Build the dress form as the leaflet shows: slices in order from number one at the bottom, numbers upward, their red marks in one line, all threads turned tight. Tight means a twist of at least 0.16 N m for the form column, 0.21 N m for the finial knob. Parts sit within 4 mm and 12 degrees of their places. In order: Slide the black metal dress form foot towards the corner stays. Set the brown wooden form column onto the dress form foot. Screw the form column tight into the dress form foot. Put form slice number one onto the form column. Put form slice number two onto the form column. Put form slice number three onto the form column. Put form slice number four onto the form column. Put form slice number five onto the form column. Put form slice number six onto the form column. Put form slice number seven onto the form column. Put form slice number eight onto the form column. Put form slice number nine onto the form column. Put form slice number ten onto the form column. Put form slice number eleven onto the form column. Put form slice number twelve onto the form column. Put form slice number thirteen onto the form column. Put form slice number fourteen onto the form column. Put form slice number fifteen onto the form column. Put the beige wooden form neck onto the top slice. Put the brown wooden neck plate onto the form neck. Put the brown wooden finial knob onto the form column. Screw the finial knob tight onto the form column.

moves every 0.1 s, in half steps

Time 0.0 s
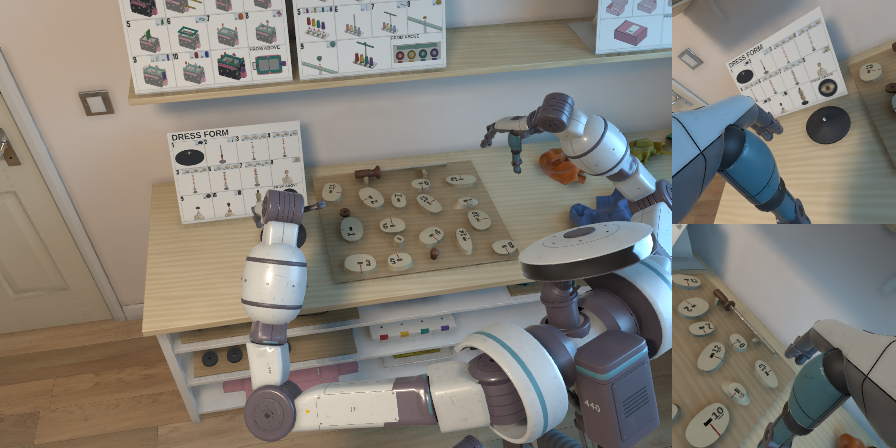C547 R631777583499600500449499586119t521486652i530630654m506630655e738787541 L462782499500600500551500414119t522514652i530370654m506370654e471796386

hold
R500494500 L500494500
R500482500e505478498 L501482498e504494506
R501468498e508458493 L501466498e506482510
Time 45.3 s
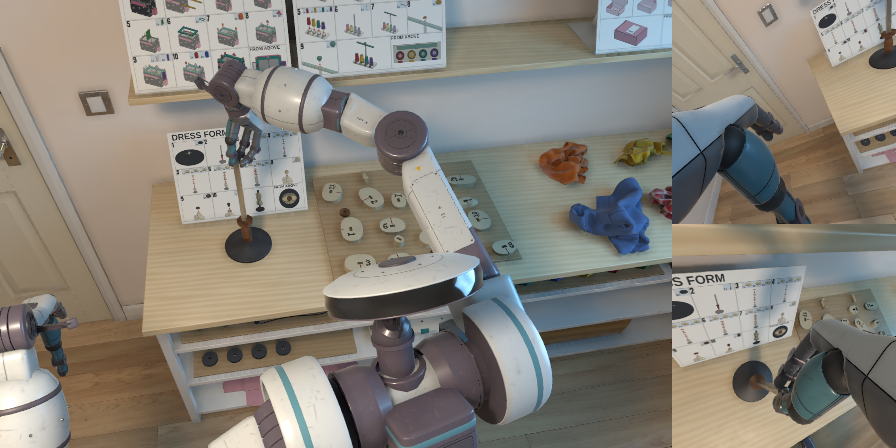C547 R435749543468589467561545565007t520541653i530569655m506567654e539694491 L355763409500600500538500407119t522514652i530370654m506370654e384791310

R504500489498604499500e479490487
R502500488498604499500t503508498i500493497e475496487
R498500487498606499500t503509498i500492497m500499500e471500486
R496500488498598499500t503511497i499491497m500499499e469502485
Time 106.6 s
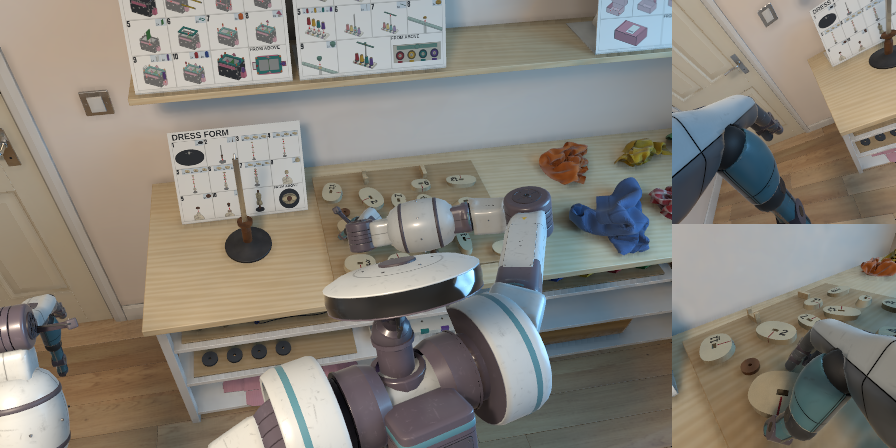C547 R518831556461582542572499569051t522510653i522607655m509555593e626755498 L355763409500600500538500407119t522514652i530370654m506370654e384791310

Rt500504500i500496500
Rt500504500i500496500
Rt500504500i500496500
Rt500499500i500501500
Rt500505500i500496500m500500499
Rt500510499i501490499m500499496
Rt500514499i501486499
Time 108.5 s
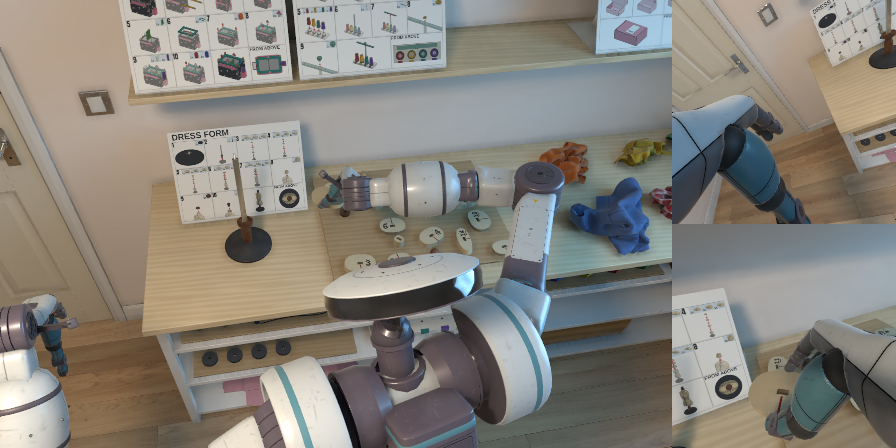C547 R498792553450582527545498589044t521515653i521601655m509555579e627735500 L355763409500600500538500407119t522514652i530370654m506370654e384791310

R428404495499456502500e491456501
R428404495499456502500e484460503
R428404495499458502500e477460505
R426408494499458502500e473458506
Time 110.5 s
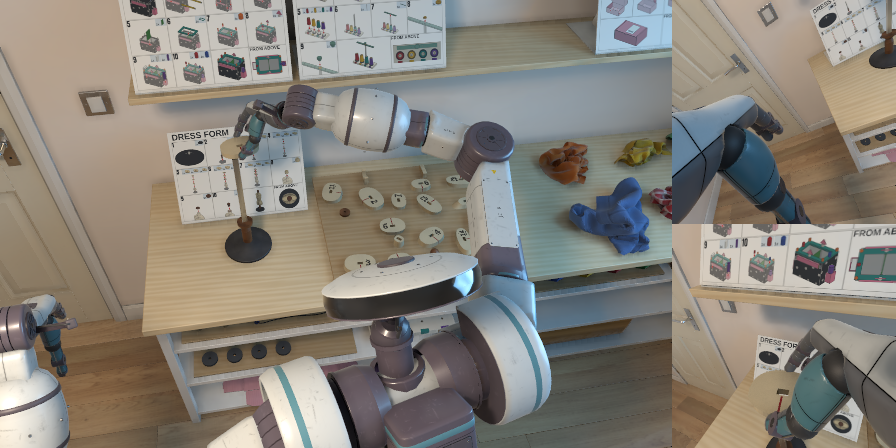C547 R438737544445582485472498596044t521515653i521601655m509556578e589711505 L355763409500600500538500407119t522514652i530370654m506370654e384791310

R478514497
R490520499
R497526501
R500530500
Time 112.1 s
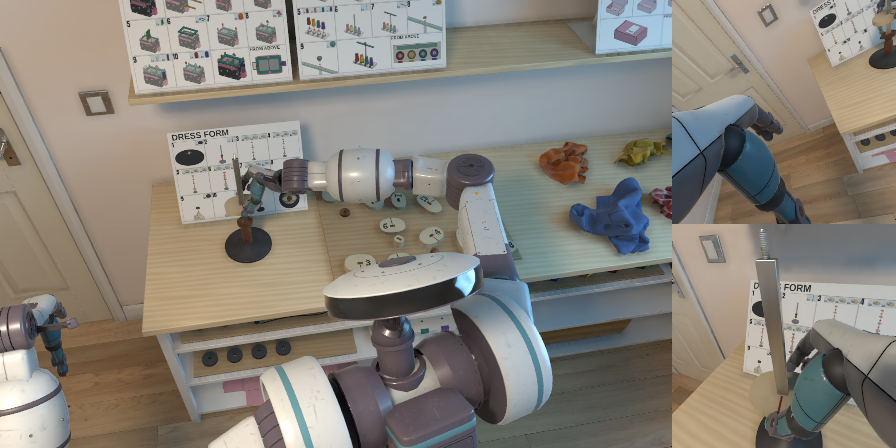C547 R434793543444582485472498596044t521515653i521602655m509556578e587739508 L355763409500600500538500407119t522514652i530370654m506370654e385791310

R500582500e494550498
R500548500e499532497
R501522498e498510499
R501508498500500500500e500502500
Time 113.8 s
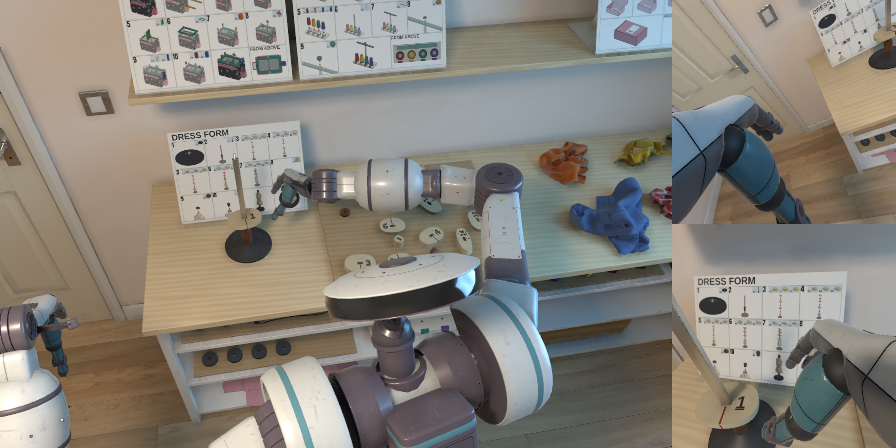C547 R461797552442581499495498600059t521504654i522613655m509554587e607743505 L355763409500600500538500407119t522514652i530370654m506370654e385791310

R611522546499550497500m500501505e553514486
R611528546501554498500m500500504e544516487
R609528545501558498500e533516490
R609530545501560498500e522516492
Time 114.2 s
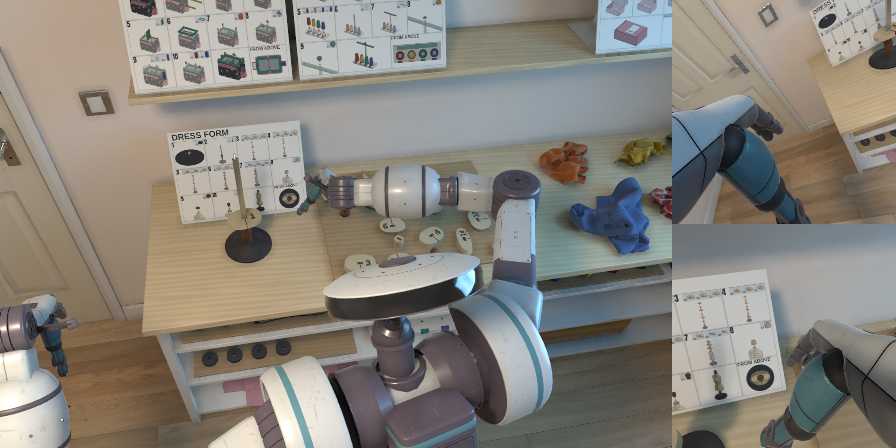C547 R481802561444581517528499596065t521500653i522615655m509554592e617747502 L355763409500600500538500407119t522514652i530370654m506370654e385791310

R607526547501558498500e515514494
R609530547499558497500e515514494
R608528549499556497500e508514496
R608526549501554498500e508512496
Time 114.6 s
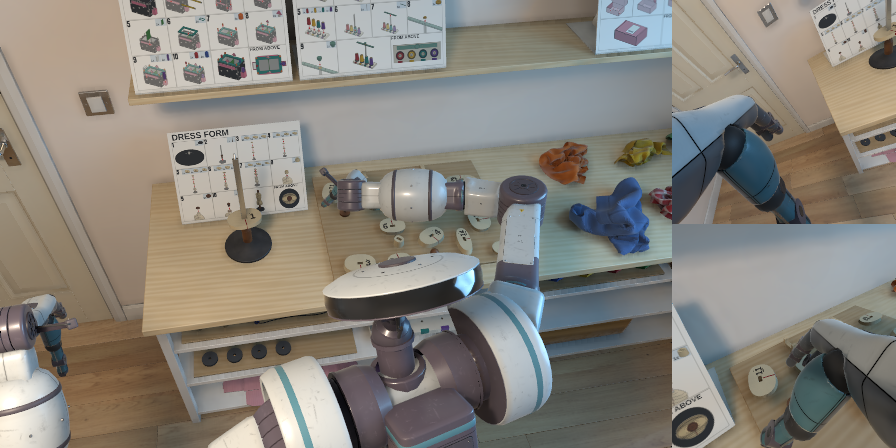C547 R508808573458582540568499574065t521500653i522615655m509554593e621749501 L355763409500600500538500407119t522514652i530370654m506370654e384791310

R606530548501550498500e510512495
R608532549499544497500e515514492
R600536546499536497500e515516492
R573550533499524497500e508520494
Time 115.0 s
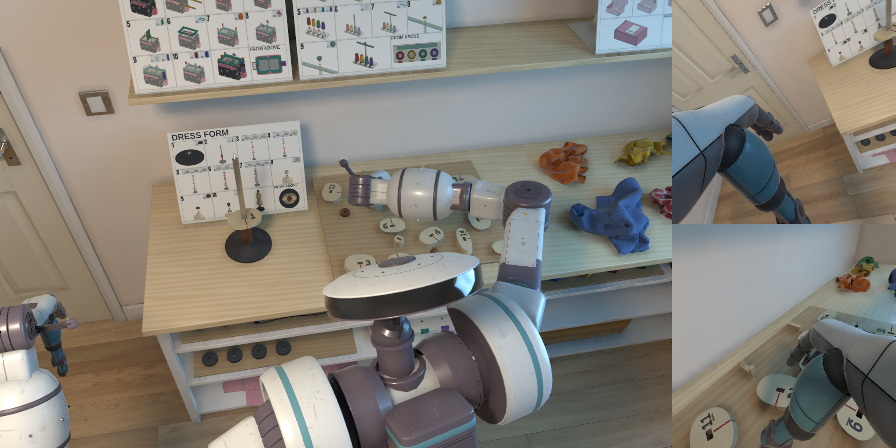C547 R528813582471582550586499552065t521500653i522615655m509554593e625752499 L355763409500600500538500407119t522514652i530370654m506370654e385791310

R540560518501512498500e501522496
R516540508
R504516501500502500500
hold
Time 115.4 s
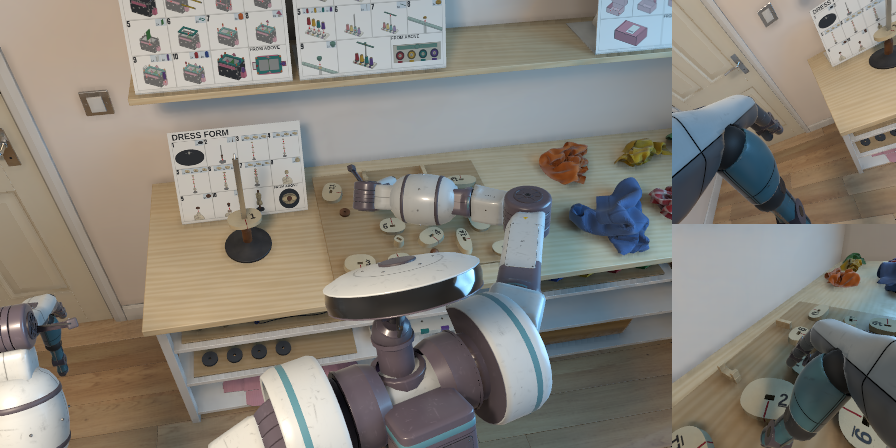C547 R536822586475582552590499544065t521500653i522615655m509554593e625755499 L355763409500600500538500407119t522514652i530370654m506370654e385791310

hold
R494516517t500503500i500497500
R491534533501498498500t500504500i500495500
R490542535t500504500i500495500
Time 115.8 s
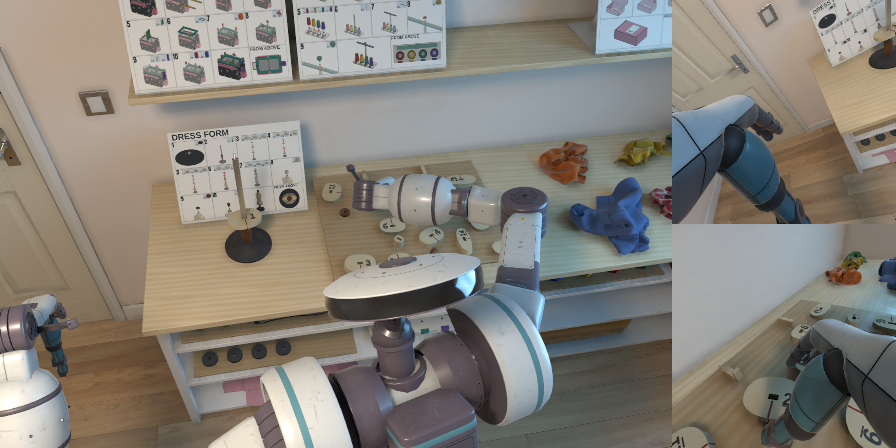C547 R535826589476582552590499544061t521502653i522613655m509554593e623757499 L355763409500600500538500407119t522514652i530370654m506370654e385791310

R495534526t500504500i500495500
R498524512t500504500i500495500
R499512504t500504500i500495500e493502502
R500504500t500504500i500495500e497498501
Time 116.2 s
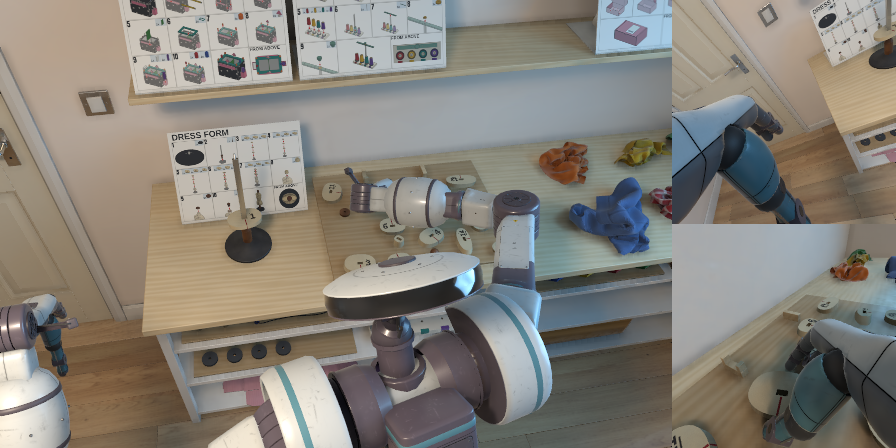C547 R534831593476582552589498545053t522507653i522606655m509554593e620760500 L355763409500600500538500407119t522514652i530370654m506370654e385791310

Rt500504500i500495500e502496501
Rt500504500i500495500
Rt500504500i500495500
R500500500t500504500i500495500
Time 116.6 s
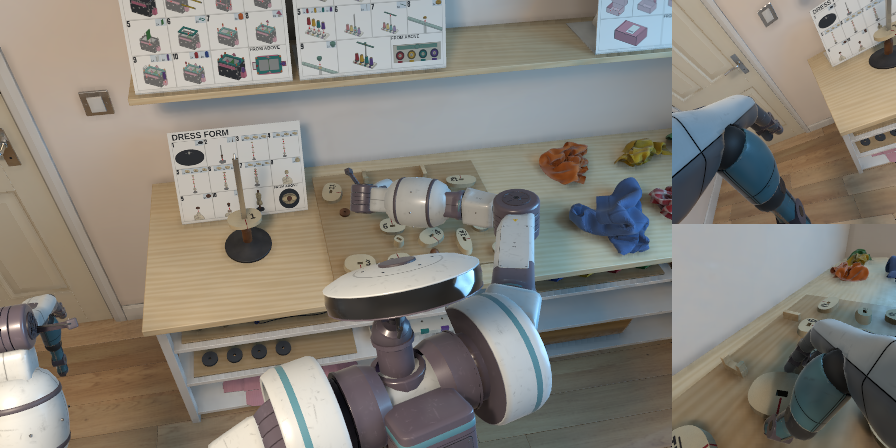C547 R534831593476582552589498545047t522511653i522601655m509554593e620759500 L355763409500600500538500407119t522514652i530370654m506370654e384791310

Rt500502500i500498500
Rt500507500i500493500m500500497
Rt500513499i501488499m500499496
Rt501514499i502486499
Rt501516499i502485498m500500496
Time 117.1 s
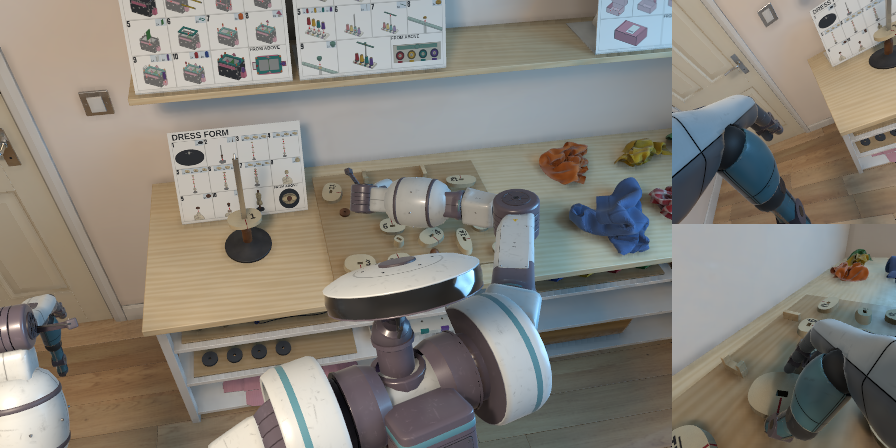C547 R534831593476582552589498545044t521512653i522599655m509553589e620759500 L355763409500600500538500407119t522514652i530370654m506370654e384791310

Rm500500496
Ri501485498m500500496
R500494500m500500496
R500464500500498500500
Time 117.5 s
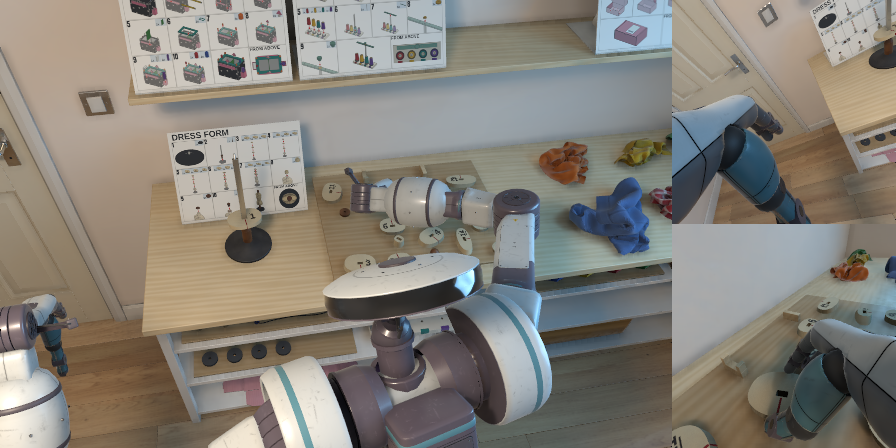C547 R534831593476582552589498545044t522512653i521599654m509554584e620759500 L355763409500600500538500407119t522514652i530370654m506370654e384791310

R496430499500496500500m500500496e515468501
R482408490500490500500e519456500
R463402479500480500500m500501497e519452500
R443406468500472500500
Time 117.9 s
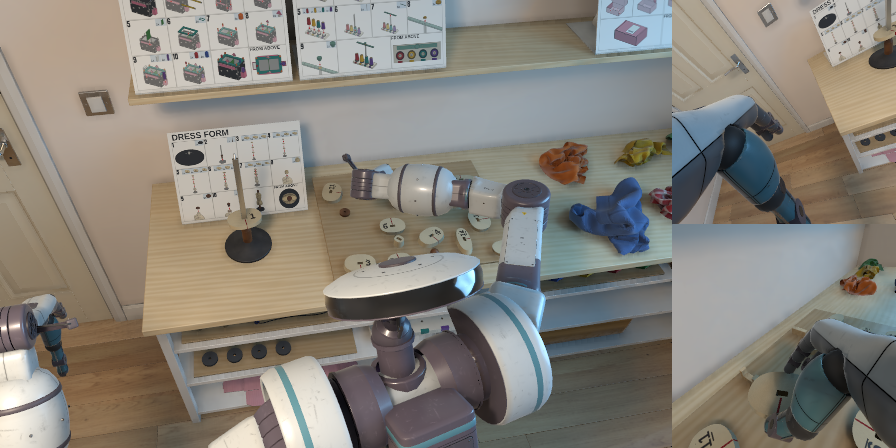C547 R529811590470582549584498554044t522512653i521599654m509554580e623751500 L355763409500600500538500407119t522514652i530370654m506370654e384791310

R429412461500468500500
R420418456500462500500m500501499e504464501
R420418456498458499500e504460501
R422416457499456502500e506462500
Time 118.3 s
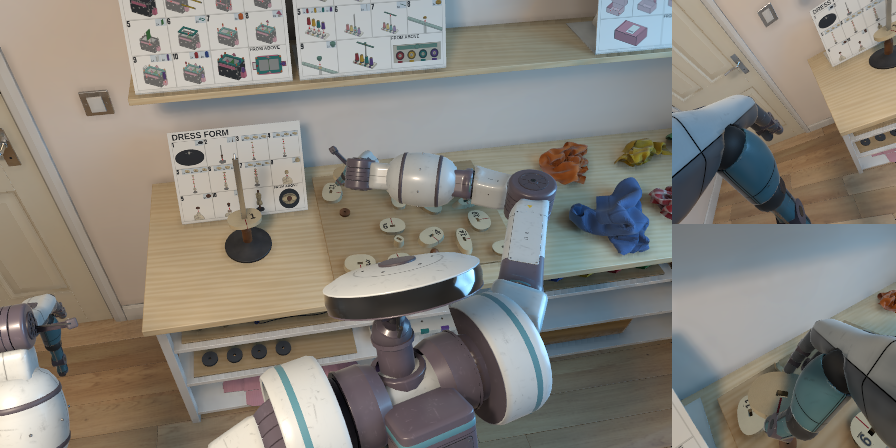C547 R514796581460582541569498572045t522512653i521599654m509556579e624744500 L355763409500600500538500407119t522514652i530370654m506370654e385791310

R422416455499454502500e504466499
R422416457499452502500e507464498
R419416458499450502500e500464500
R419418458499450502500e497466501
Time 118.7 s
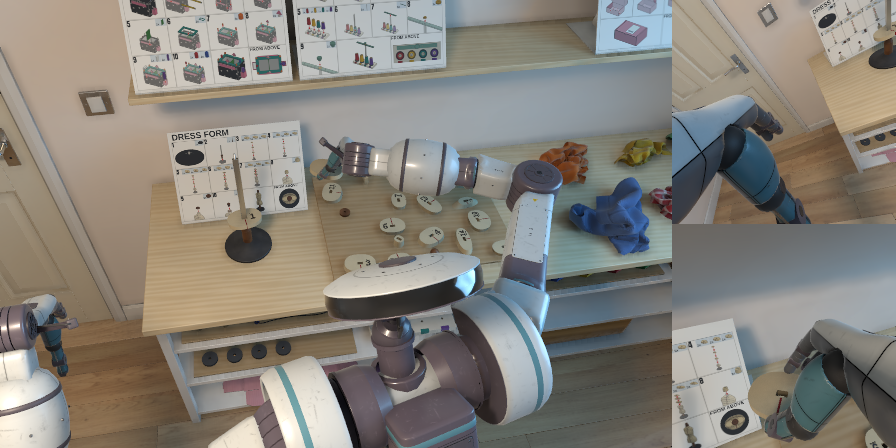C547 R495777570448582523537497593045t522512653i521599654m509556579e625736500 L355763409500600500538500407119t522514652i530370654m506370654e385791310

R419416458499452502500e486464504
R419416458500452500500
R419414458499454502500
R419418458499456502500
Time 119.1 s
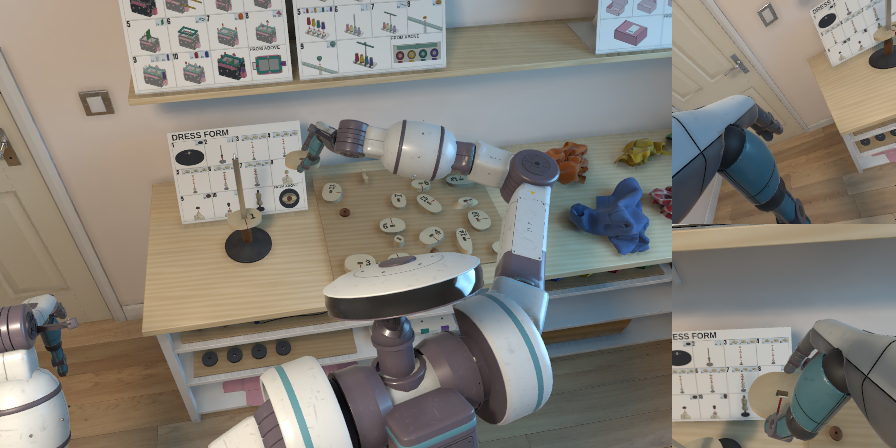C547 R478759560443582505504497600045t522512653i521599654m509556579e620729502 L355763409500600500538500407119t522514652i530370654m506370654e385791310

R417416457499458502500e459462509
R417416459499462502500e453460509
R417416457499468502500e446464509
R428424463499476502500e446470509
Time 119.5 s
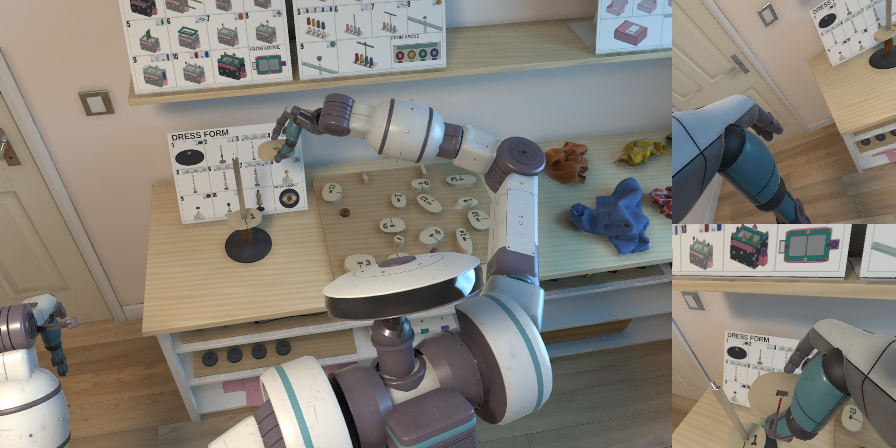C547 R461741550444582490479497598045t522512653i521599654m509556579e610721504 L355763409500600500538500407119t522514652i530370654m506370654e384791310

R443444470499482502500e455480508
R470470483e476490502
R489486494
hold
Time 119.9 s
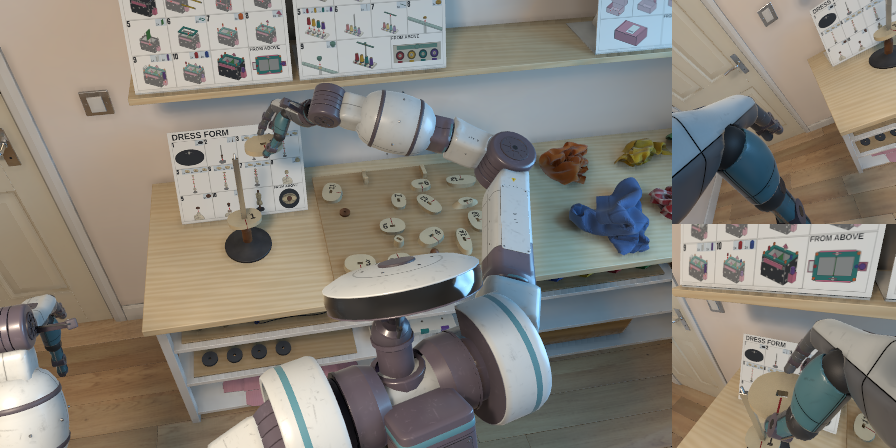C547 R455736547444582487473497596045t522512653i521599654m509556579e604718505 L355763409500600500538500407119t522514652i530370654m506370654e384791310

hold
R470500496500498500500
R437500492
R418502487e428492507
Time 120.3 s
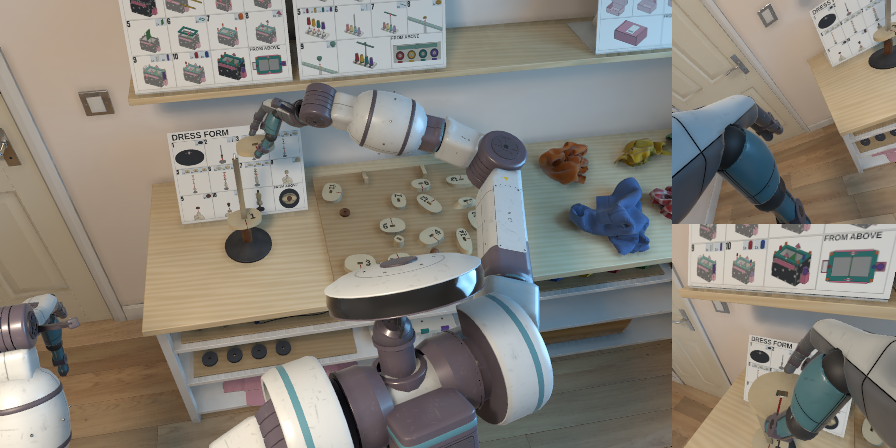C547 R449736546444582486472498596045t521512653i521599654m509556579e598718505 L356762409500600500538500407119t522514652i530370654m506370654e384791310

R422504488502500501500e433492505
R438504490e444492502
R458508494
R477512499t499515499
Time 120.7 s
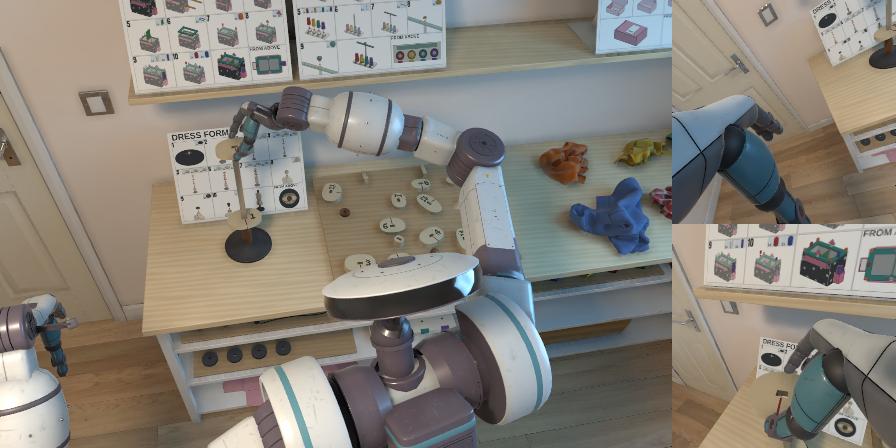C547 R435737544444582486472497596045t521512653i521599654m509556579e586717506 L355763409500600500538500407119t522514652i530370654m506370654e384791310

R490522499
R498528499
R500528500
R501530498
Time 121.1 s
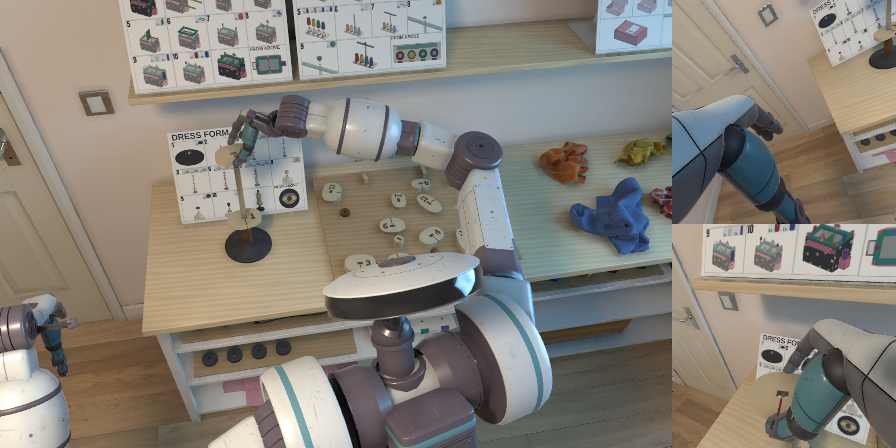C547 R434743544444582486472497596045t520512653i521599654m509556579e585720507 L355763409500600500538500407119t522514652i530370654m506370654e385791310

R500532500
R502548501e508522503
R502568501e509530503
R500588500t502515499e505538504
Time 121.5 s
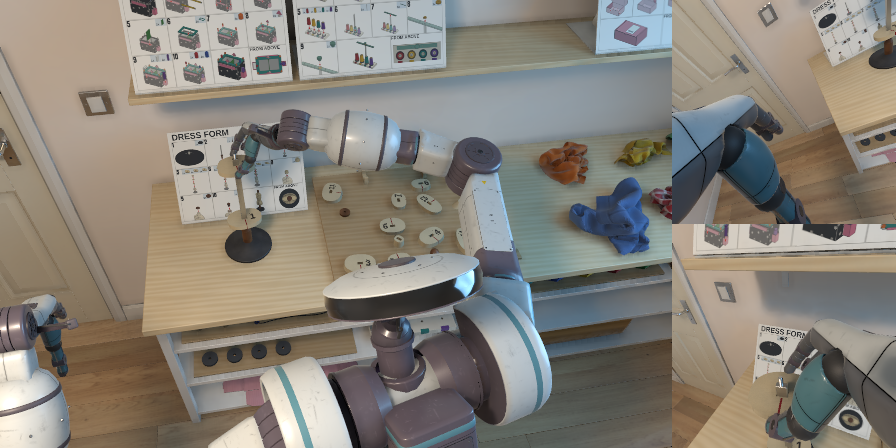C547 R434752544444582487472497596045t520512653i521599654m509556579e586725507 L355763409500600500538500407119t522514652i530370654m506370654e384791311

R500600500e505550504
R500604500e503554503
R501606498e504556501
R499602497e500552500
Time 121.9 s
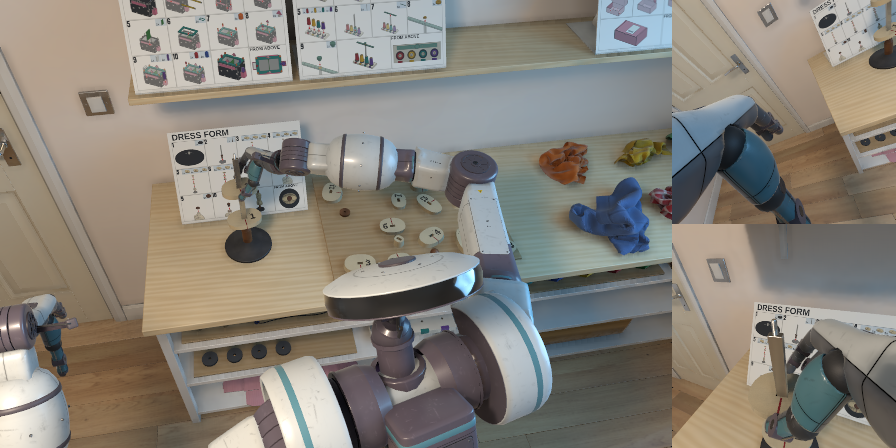C547 R434773544444582487472497596045t521512653i521599654m509556579e587735508 L355763409500600500538500407119t522514652i530370654m506370654e384791310

R501604498e498554499
R501608498e501558498
R500600500e499554497
R500576500
